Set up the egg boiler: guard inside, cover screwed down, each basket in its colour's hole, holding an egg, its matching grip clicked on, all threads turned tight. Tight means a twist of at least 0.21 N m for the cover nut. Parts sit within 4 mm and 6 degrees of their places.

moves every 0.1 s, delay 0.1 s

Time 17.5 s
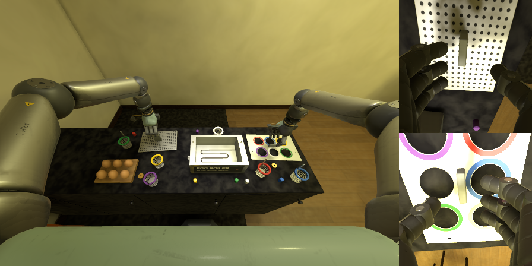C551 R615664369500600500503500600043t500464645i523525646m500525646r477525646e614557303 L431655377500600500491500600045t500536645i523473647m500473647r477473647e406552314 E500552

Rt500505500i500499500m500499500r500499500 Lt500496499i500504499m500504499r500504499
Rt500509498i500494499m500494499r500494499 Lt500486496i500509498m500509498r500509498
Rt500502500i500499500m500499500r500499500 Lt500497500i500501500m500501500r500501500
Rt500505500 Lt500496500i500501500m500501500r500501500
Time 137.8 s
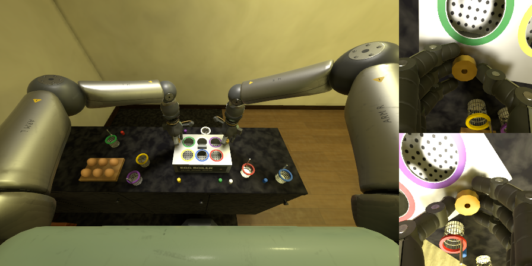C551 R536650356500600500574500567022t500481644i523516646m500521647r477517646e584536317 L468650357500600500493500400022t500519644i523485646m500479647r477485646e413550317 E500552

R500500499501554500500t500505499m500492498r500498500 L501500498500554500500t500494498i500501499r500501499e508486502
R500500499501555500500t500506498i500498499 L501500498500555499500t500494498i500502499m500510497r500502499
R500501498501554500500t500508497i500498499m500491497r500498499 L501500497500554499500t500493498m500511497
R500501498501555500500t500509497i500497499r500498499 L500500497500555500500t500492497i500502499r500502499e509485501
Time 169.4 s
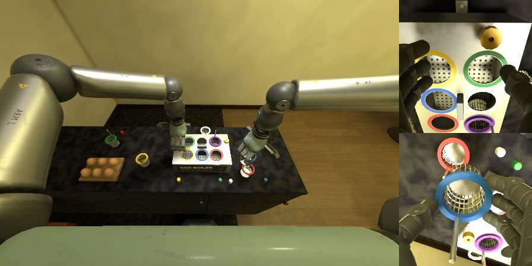C551 R549631327501600500415500447060t500459645i523531647m500537647r477527647e611533303 L471641349500600500489500599080t500550645i523453647m500452647r477453647e412541317 E500552

R445500510501504501500e450486530 L464503493499453500500e474498488
R445500509501504500500e449490526 L465503492499453500500e473498488
R445500509500504500500e449497523 L465503492500453501500e471504487
R448500509500504501500e452501518 L466502493500455501500e472507486
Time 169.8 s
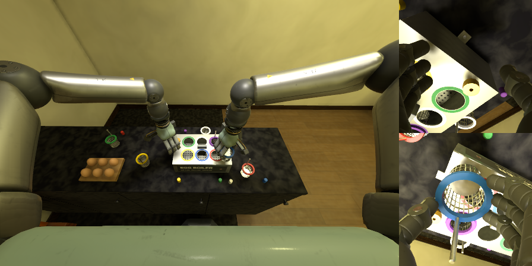C551 R525631331501600500412501453060t500459645i523531647m500537647r477527647e589530315 L456642346500600500426500568080t500550645i523453647m500452647r477453647e399542311 E500552

R449499509500504501500 L466502494500454500500e473505484
R457500507501504500500 L466503493500454500500e477497484
R465500505501503500500 L467502493500454501500e478496484
R477500503500502501500 L467502493500454501500e478502483
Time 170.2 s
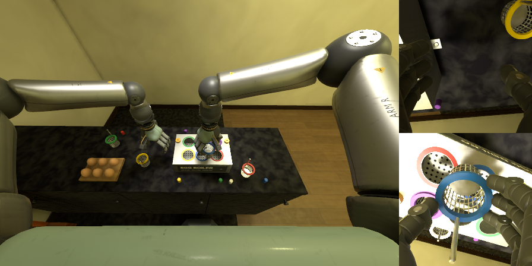C551 R505631335501600500409501458060t500459645i523531647m500537647r477527647e570531320 L441643344500600500400500504080t500550645i523453647m500452647r477453647e388543303 E500552

R487500502500502501500 L467503493500453501500e478506482
R495500500 L469503493500454500500e479507481
L470504493500454500500e480507481
R501500499 L474505494500459501500e485506485
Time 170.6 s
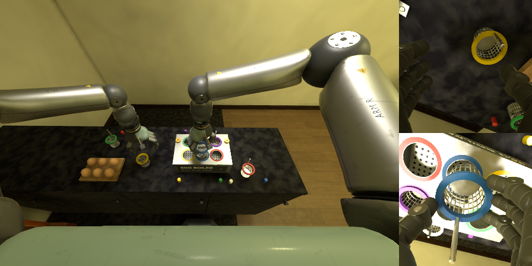C551 R501631336500600500408500460060t500459645i523531647m500537647r477527647e567531320 L426645341500600500422500438080t500550645i523453647m500452647r477453647e377546294 E500552

L479506496500465501500e491505490
L487507497500476500500
L492508498500485500500
L497506498500493500500
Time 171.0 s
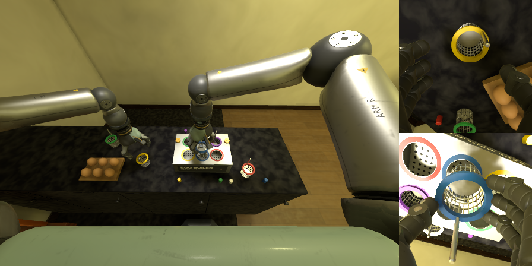C551 R501631336500600500408500460060t500459645i523531647m500537647r477527647e567531320 L419647340500600500452500412080t500550645i523453647m500452647r477453647e374548290 E500552

hold
L501500499
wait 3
R502501499 L502500499
R503501499 L504500499
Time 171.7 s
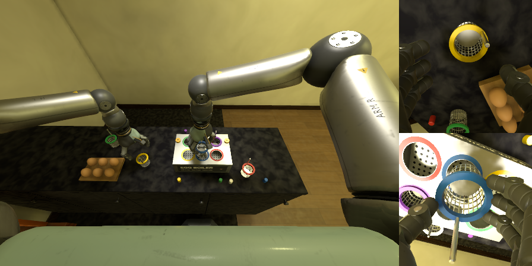C551 R501631336500600500409500460060t500459645i523531647m500537647r477527647e567531320 L419648340500600500454500411080t500550645i523453647m500452647r477453647e373548289 E500552

hold
hold
hold
R501509500501502500500 L499510497500499501500
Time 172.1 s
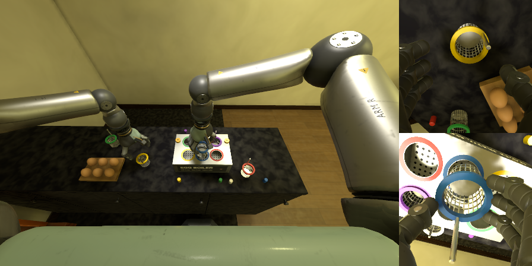C551 R502631336500600500408500460060t500459645i523531647m500537647r477527647e567531320 L419648340500600500454500411080t500550645i523453647m500452647r477453647e374548290 E500552

R502517502501504500500 L498522495
R503520502500503500500 L499531496
R502519500 L500533499t500498500m500501500r500501500
R501522499 L501529499t500495500i500503500m500504500r500504500
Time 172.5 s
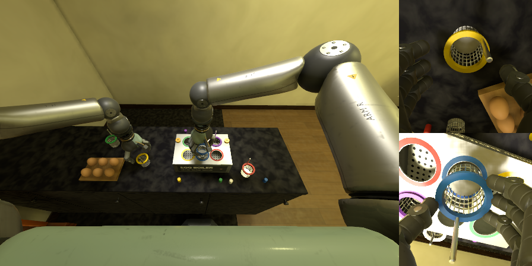C551 R502639337501600500407501463060t500459645i523531647m500537647r477527647e566536321 L418660339499600500454499411080t500549645i523453647m500452647r477453647e375554291 E500552

R501526499t500507500i500496500m500496499r500496499 L501521499e505507505
R501524498t500502500i500499500m500499500r500499500 L501512498t500496500i500503500m500504500r500504500e503502503
R501518498t500499500i500501500m500501500r500501500 Li500504500m500505500r500504500
R501511498 Lt500498500r500504500
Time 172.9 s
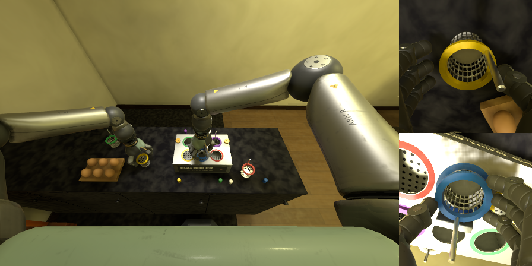C551 R502649337501600500407500463062t500458645i523532647m500537646r477528647e565543322 L418666338499600500454499411071t500545645i523456647m500457647r477457647e376557292 E500552

Rt500499500i500501500m500501500r500501500 Lt500497500i500504500m500505500r500505500
Rt500499500i500501500m500502500r500501500 Lt500496500i500504500m500505500r500505500
Rt500497500i500504500m500504500r500504500 Lt500496500i500504500m500505500r500505500
Rt500494500i500511500m500507500r500511500 Lt500495500i500505500m500505500r500505500
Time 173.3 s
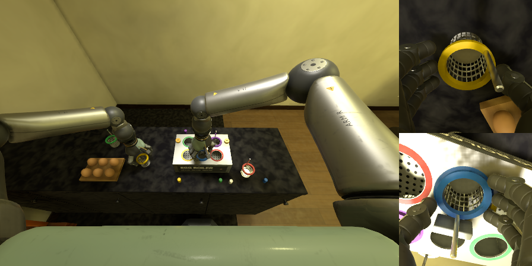C551 R502650337500600500407501463065t500457645i523533647m500539646r477529647e565544323 L418666339499600500454500411063t500542645i523460647m500462647r477463647e376557292 E500552

Rt500491500i500514500m500509500r500517500 Lt500500499i500505500m500501500r500505500
Rt500493500m500506500r500515500 Lt500501500i500505500r500506500
Rt500497500 Li500506500r500506500
Li500506499r500506499
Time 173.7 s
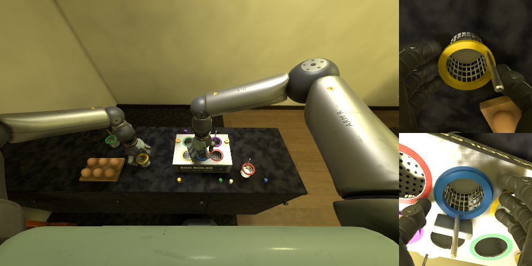C551 R502650337500600500407500463080t500449645i523546647m500547647r477546647e565544323 L418666339499600500454500411063t500543645i523466647m500462647r477469647e376557292 E500552

Rt500502500 Li500506499r500506499
Li500506500r500506500
Li500505500r500500501
Lt500496500i500500499m500502500r500500499
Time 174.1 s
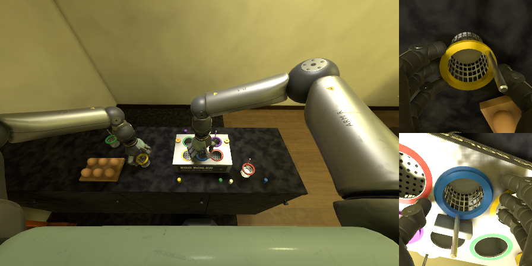C551 R502650337500600500407501463078t500451645i523547647m500547647r477547647e565544323 L418666339499600500454500411064t500544645i523471647m500463647r477473647e376557292 E500552

Lt500492499i500501499m500504499r500502499
R501499499 L501499499t500489499i500503499m500505499r500504499
R502490499 L502490499500502500500
R504480499 L503480499500506500500i500506499m500505499r500506499
